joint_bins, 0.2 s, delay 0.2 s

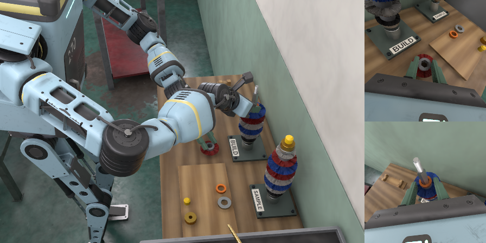R joints 79 37 -85 89 53 -33 -154, 619 -102 216, 62 49 -61, 62 -78 0, 42. L joints 57 11 -86 75 17 -28 -139, 496 -98 36, 52 -59 -62, -75 -66 0, 31. Torso joints 508. Base. Camera 412 -938 971, -1 71 -70, 100 -1 -2

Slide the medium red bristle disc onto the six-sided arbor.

120 146 127 141 123 137 128 97 137 147 131 155 137 113 132 0 128 128 128 128
